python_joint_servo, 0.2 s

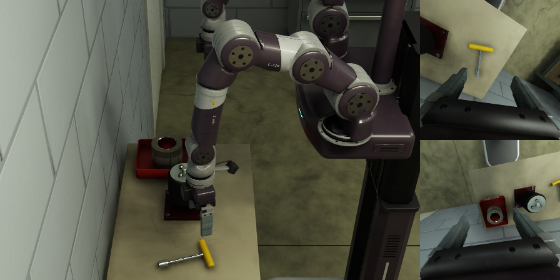R joints 2 11 31 110 0 28 -2, 382 -199 341, 0 0 -100, 0 100 0, 94. L joints 12 50 11 110 0 9 5, 410 260 201, 1 0 -100, -30 95 0, 94. Torso joints 913. Base. Camera 385 1450 1367, 0 -79 -61, -100 0 0
right.servo_j([0.034, 0.185, 0.546, 1.919, 0.005, 0.487, -0.043])
right.gripper.move(0.094)
left.servo_j([0.202, 0.865, 0.196, 1.921, 0.008, 0.152, 0.094])
left.gripper.move(0.094)
torso.move(0.913)
base.move(0.000, 0.000, 0.000)

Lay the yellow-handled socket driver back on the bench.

finish()
